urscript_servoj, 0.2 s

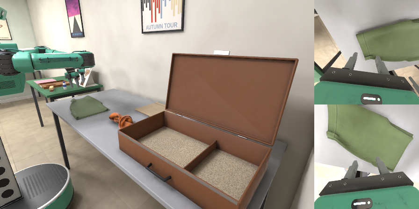R joints 89 14 -96 106 -96 87 66, 491 33 996, 7 -4 -100, 44 -89 7, 57. L joints 94 38 -102 89 -83 82 23, 634 208 994, -7 -2 -100, -45 -89 5, 56. Torso joints 688. Base. Camera -18 -1463 1345, 66 66 -35, 70 -71 -1
servoj([1.5589, 0.2448, -1.6668, 1.8443, -1.6798, 1.5254, 1.1470]) # right
rq_move(124) # right
servoj([1.6391, 0.6644, -1.7832, 1.5611, -1.4511, 1.4253, 0.4079]) # left
rq_move(124) # left
set_torso([0.688])
set_base([0.000, 0.000, 0.0000])

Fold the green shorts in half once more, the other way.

servoj([1.5461, 0.1560, -1.6743, 1.7686, -1.6999, 1.5283, 1.2500]) # right
servoj([1.6307, 0.6560, -1.8017, 1.5113, -1.4252, 1.4042, 0.4477]) # left
set_torso([0.689])
